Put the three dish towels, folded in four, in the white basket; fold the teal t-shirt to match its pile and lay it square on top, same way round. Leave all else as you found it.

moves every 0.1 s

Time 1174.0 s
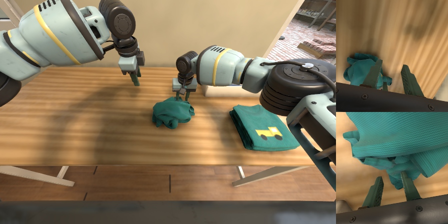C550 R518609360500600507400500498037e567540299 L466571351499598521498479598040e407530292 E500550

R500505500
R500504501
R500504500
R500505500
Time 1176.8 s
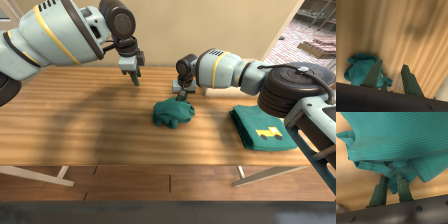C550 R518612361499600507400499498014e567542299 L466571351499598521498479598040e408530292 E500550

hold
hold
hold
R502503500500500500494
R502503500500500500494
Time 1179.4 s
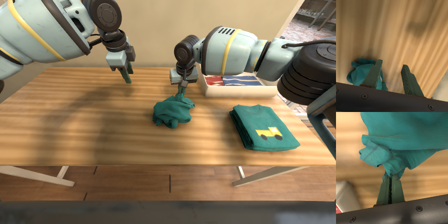C550 R515593358500599516401503485003e572529298 L458566350500598521498479598040e401529289 E500550

R496472497506490498500 L492492498502501492500
R495472497507489498500 L492492497502501490500
R494472497507489498500 L492491497502501489500
R495473498507489498500 L492490498502501489500
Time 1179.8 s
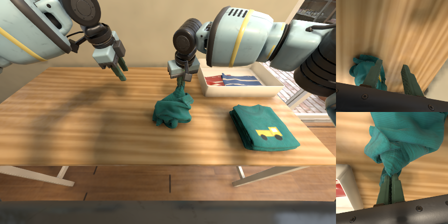C550 R513580357499597526405507470003e575522296 L455562349514596525496476597040e393531285 E500550

R495473498507489499500e506482494 L492490498503501490500
R495472497507488499500 L492491497503502490500
R495472496507488498500 L492491497502502489500
R495472497507489498500 L492490498502501489500
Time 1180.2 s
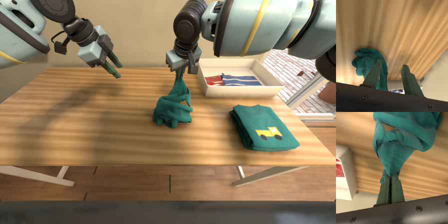C550 R511568355496593536412513455003e578515294 L451558348529591528494472596040e385534279 E500550

R495472498507489498500 L492490498502501490500
R494472497507489498500 L493490497502501490500
R494473497507489498500 L493490497502501489500e486504488
R495472497508489499500e506486493 L492490498503501489500e485504486
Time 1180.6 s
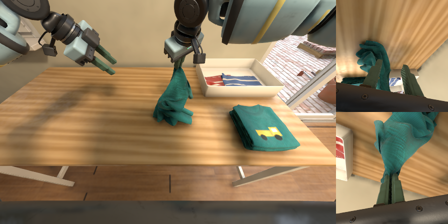C550 R508556354491589545421521443003e580510291 L448553346544584531491470595040e379536274 E500550

R495472497507489499500e507486492 L492490498503501490500
R496470498507489498500e505488493 L494490497502501491500
R496473499507489498500e504491494 L495493497501501491500
R497471500507490498500 L496492499501501493500
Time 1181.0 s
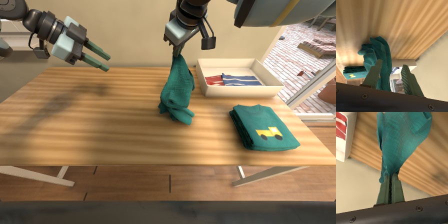C550 R507543353485584552432530433003e582505288 L445549345556576533488468594040e374538269 E500550

R498471500506490499500 L497493499500501495503
R499471500506490499500 L498494499500501495500
R499471501506491499500 L498494498500501495500
R499471501506491498500 L498494498500501495500
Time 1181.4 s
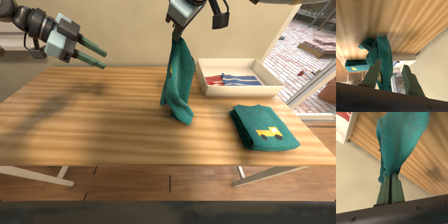C550 R506531353478579557443537427003e584502286 L444546345562571533487469594043e372539267 E500550

R499471500506490498500e503491494 L499494499500501495500
R499472501506490499500e503491494 L499494499500501495500
R499471501507491499500 L498494498500501495503
R499472500507491498500 L498495499500501495500
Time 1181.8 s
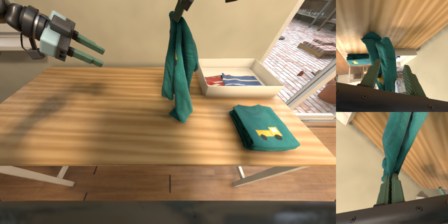C550 R505520354472575560453544423003e585499284 L443544344567567532486469594045e371541266 E500550

R499471500506491498500 L498494499501501495500
R499471501506491499500 L499494499501501495500
R498471501506490499500 L499494498500501495500
R498471500507490498500 L498494498500501495500
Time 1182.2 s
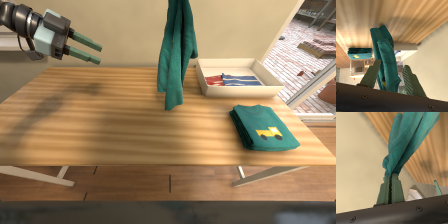C550 R505507354465570563465552422002e585497283 L442541344573561531485469594046e371542265 E500550

R498471500507491498500e497500501 L498494499500501495503
R499473500506491499500 L498495499500500495500
R499476500505491499500 L499495499500500495500
R499478500505493499500 L499495499500501496500
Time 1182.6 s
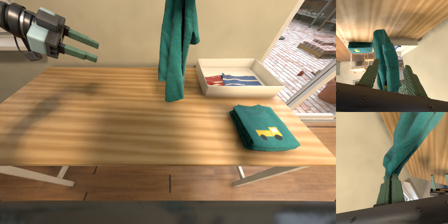C550 R504494354456564563479561423002e584497283 L442538343578555531483471594049e369543264 E500550

R499482500504495499500 L499496499500501497500
R499489500
R500497500501499500500
hold
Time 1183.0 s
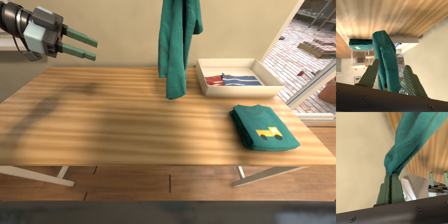C550 R504489354454562563483564425002e583496282 L441537343580552530483471594049e369543263 E500550

hold
hold
hold
hold
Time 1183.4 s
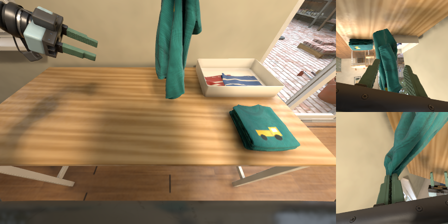C550 R504489354454562563483564425002e583496282 L441537343579553530483471594049e369544263 E500550

hold
hold
E500491
E500468
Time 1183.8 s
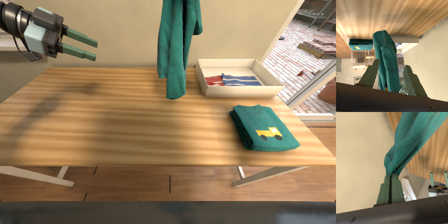C550 R504489354454562563483564425002e583496282 L441538343579553530483471594049e369544263 E500550

E500441
E500422
E500424
E500447
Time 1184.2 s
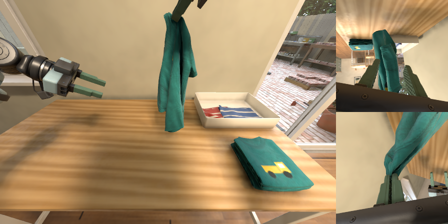C534 R504495351454562563483564425002e583502279 L442544340580553530484471594049e369550261 E500534

hold
hold
hold
hold
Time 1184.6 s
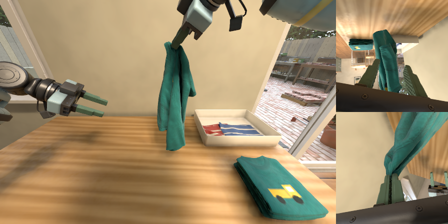C528 R504497351454562564483564425002e583504279 L442546340580553530484471594049e369552261 E500528

hold
hold
hold
hold
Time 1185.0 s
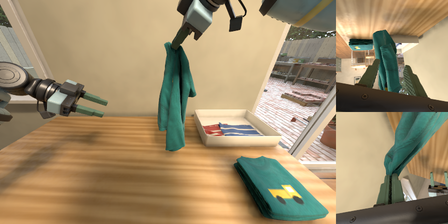C528 R504497351454562564483564425002e583504279 L442546340580553530484471594049e369552261 E500528

hold
hold
R499499498500497500500 L500499499500501499500
R498499496500494500500 L501499499499501499500
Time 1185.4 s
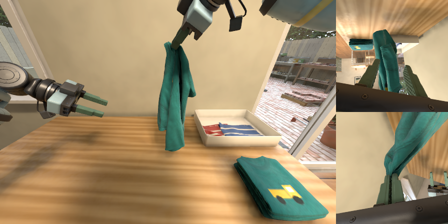C528 R504497350453562563484564425002e583504279 L442546340580552529484471594049e369552261 E500528

R497500495500492500500 L501499499498502500500
R496501493500490500500 L502499499498503500500
R495501492500488500500 L502498499497503499500
R496501492500488500500 L502498499497503499500
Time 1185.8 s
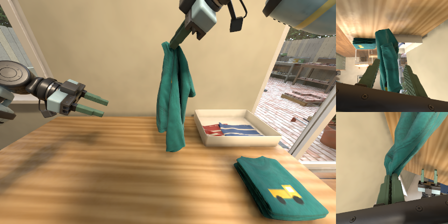C528 R503497347445562555495564423002e584507280 L443545339582552525487475596049e371552263 E500528

R496500492500489500500 L501498500498503499500
R496500492500489500500 L502499499498503499500
R496500492500488500500 L501498499497503499500
R496501492500488500500e500503502 L501498499497503499500
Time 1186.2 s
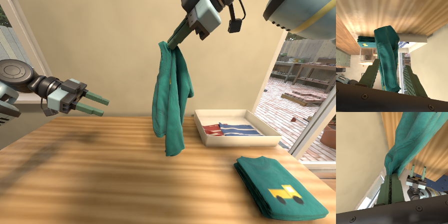C528 R501497344436562545508564423002e585510282 L443545339583552519492479597049e373552265 E500528

R496501492500488500500 L502498499498503499500
R496500491500489500500 L502499498498503499500
R496501491500489500500 L501499499497502499500
R496501491500488500500 L501499499497503499500
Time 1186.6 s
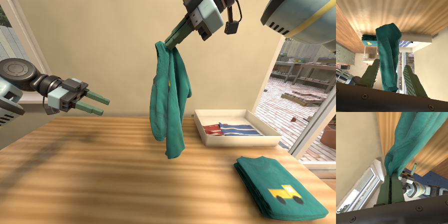C528 R499498340429562533521564426002e584512283 L444544338585551513495482598049e374552267 E500528

R496501492500488499500 L502499499498503499500
R496500491500489499500 L502499499498503499500
R496500491500489500500 L501498499497503500500
R497501491500489500500 L501498499497503500497e504495504
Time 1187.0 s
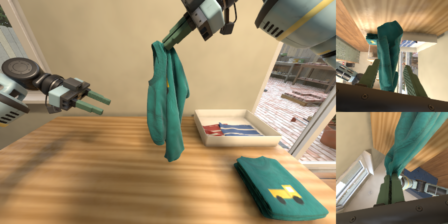C528 R498498336425563520534564431002e582513285 L444543338586551507500486599049e376551269 E500528

R497501491500488500500 L502499499497503499500
R497500491500488500500 L502498499498503499500
R497501492500489500500 L502499499498503499500
R497501491500489500500 L501498499497503499500
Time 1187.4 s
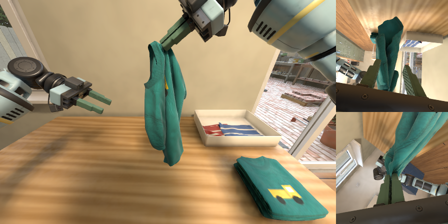C528 R496498332422562507546564438002e578515286 L445543337587549502504490599046e378550271 E500528

R497501491500489500500 L501498499497503499500
R497500491500488500500 L502498499498502499500
R497501491500488500500 L502499499498502499500
R497500491500488500500 L501499499497503499500
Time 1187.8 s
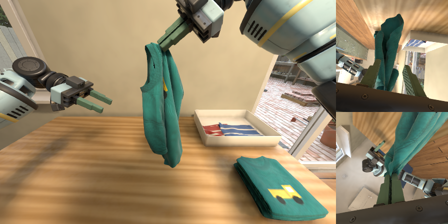C528 R495499328422562493556564447002e574515287 L446542337588548496508493599046e380550273 E500528

R497501491500489500500 L501498499497503499500
R498501491500489500500 L501498499498503500500
R498501491500489500500 L501498499498503499500
R498500491500488499500 L502498498497503499500
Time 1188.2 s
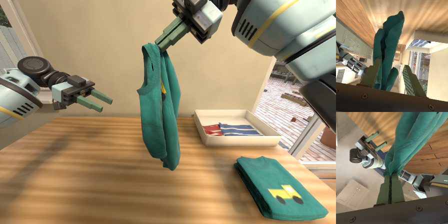C528 R494499325424562480564564457002e568515288 L446541337588547490513497599046e382550275 E500528

R497500491500488499500 L502499499497503499500
R497500492500489500500 L501499499498503499500
R499501493500491500500 L501498499498502500500
R500501495500494500500 L501498499498502500500
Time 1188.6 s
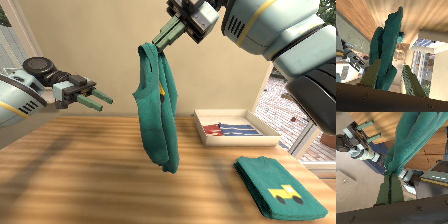C528 R493499321429562468570564468002e562514287 L447540336588545485516501599046e384549276 E500528

R500500497500497500500
hold
hold
hold
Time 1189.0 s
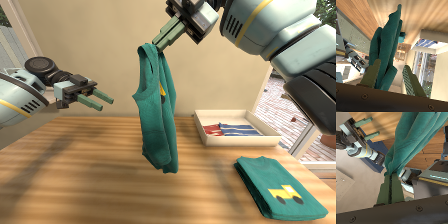C528 R493499320430562466571564470002e561513287 L447540336588545484518501598046e385549277 E500528

R500500500
hold
hold
hold
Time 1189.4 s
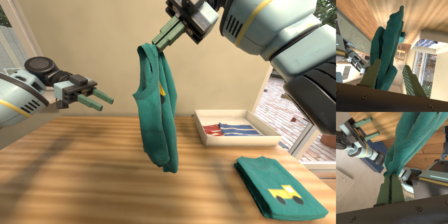C528 R493499320430562466571564469002e561513287 L447540336588545484518501598046e385549277 E500528

hold
hold
hold
hold
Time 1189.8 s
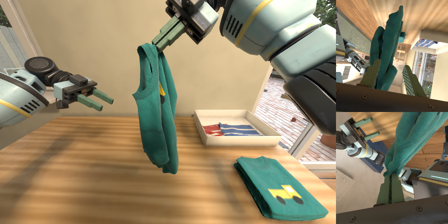C528 R493499320430562466571564469002e561513287 L447540336588545484518501598046e385549277 E500528

hold
hold
hold
hold
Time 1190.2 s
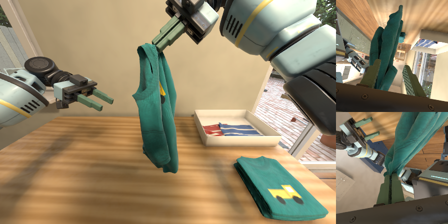C528 R493499320430562466571564469002e561513287 L447540336588545484518501598046e385549277 E500528

hold
hold
hold
hold
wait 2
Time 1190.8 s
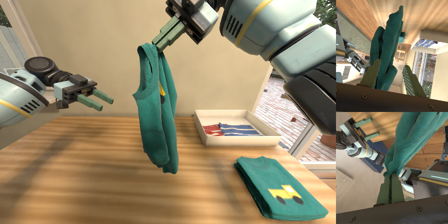C528 R493499320430562466571564469002e561513287 L447540336588545484518501598046e385549277 E500528

Re495501498 L504501497500499498500
L508502493500498497497
L512503488500497495500
R500498499501499500500 L515502484500496493500
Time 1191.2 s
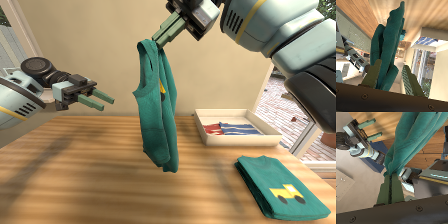C528 R493497320430562466571564469002e559512286 L450539333590541486515500599043e382551274 E500528

L516505482499496493500
L516504482500496493500
L517504483500496492500
L517504483500496492500
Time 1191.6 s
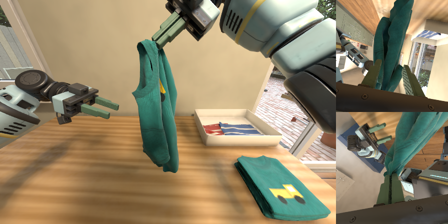C528 R493497320430562466571564470002e559512286 L457541326594532492509500600043e375558267 E500528

L516504483499497493500
L516503483499497493500e490507487
L516504483500496492500
L515504484500496493500
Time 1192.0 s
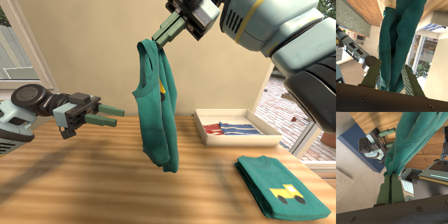C528 R493497320430562466571564470002e559512286 L465543318598520498502500600043e371562261 E500528

L512503487500497494500
L509502491500498496500
L505501495500499498500
hold
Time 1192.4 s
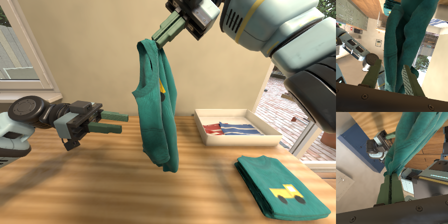C528 R493497320430562466571564470002e559512286 L469544314599514501499500600043e369565258 E500528

hold
hold
L503500500
L507501499
L511501499
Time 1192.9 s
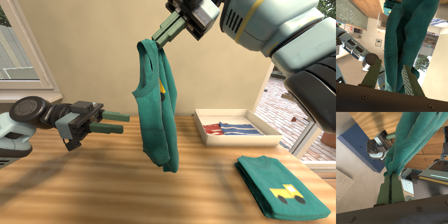C528 R493497320430562466571564470002e559512286 L471544314599514501499499600043e370565259 E500528

L514501499
L515501498
L515502498
L514502498
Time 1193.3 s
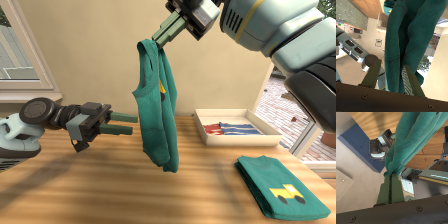C528 R493497320430562466571564470002e559512286 L477544313599514501499500600043e372566262 E500528

L515501498e504497506
L515501498
L514501498
L511501499
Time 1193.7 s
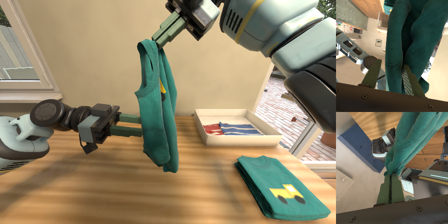C528 R493497320430562466571564470002e559512286 L483545312599514501499500600043e374565265 E500528

L508501499
L504501499
L501500500
hold
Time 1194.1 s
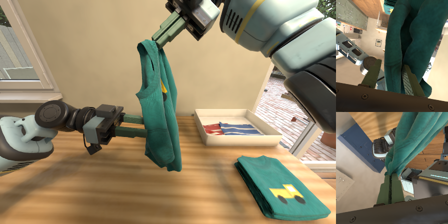C528 R493497320430562466571564470002e559512286 L486545312599514501499500600043e376565266 E500528

hold
hold
hold
hold
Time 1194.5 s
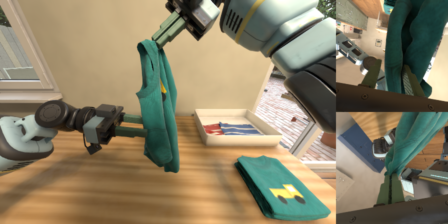C528 R493497320430562466571564470002e559512286 L486545312599514501499500600043e376565266 E500528

hold
hold
hold
hold
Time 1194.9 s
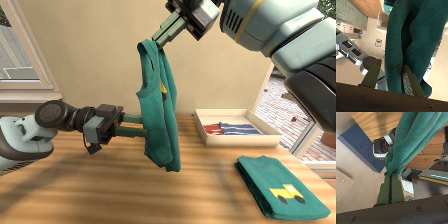C528 R493497320430562466571564470002e559512286 L486545312599514501499500600043e376565266 E500528

hold
hold
hold
hold
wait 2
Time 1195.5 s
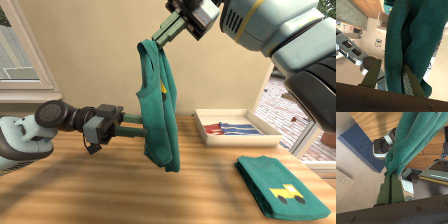C528 R493497320430562466571564470002e559512286 L486545312599514501499500600043e376565266 E500528

L502500499500500500491
L504501497500500499483
L506501497
L506501499
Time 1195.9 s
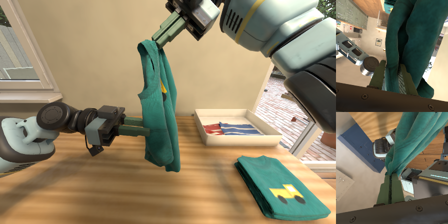C528 R493497320430562466571564470002e559512286 L488546311599513501499499600026e376566266 E500528

L504500500
hold
hold
L500500500500500500490
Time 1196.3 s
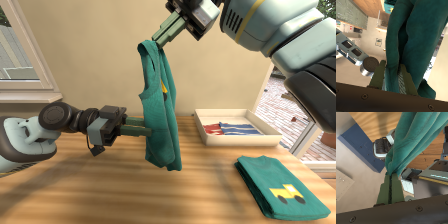C528 R493497320430562466571564470002e559512286 L488546311599513501499500600025e377566267 E500528

L500500500500500500490
L500500500500500500495
hold
hold
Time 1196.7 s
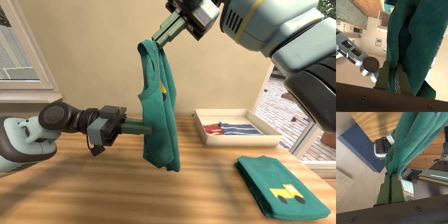C528 R493497320430562466571564470002e559512286 L488546311599513501499500600013e377566267 E500528

hold
L500500500500500500494
L500500500500500500494
L500500500500500500495
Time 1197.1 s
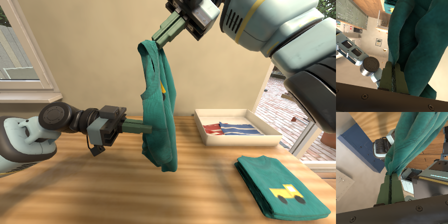C528 R493497320430562466571564470002e559512286 L488546311599513501499500600004e377566267 E500528

hold
hold
hold
hold
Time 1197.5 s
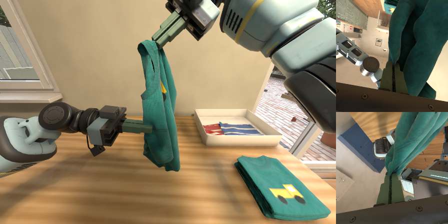C528 R493497320430562466571564470002e559512286 L488546311599513501499500600003e377566267 E500528

hold
hold
hold
hold
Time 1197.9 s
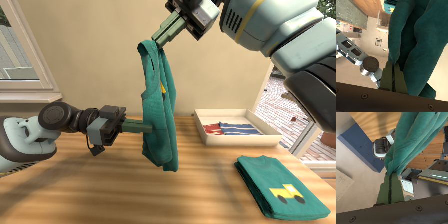C528 R493497320430562466571564470002e559512286 L488546311599513501499500600003e377566267 E500528

hold
hold
hold
hold
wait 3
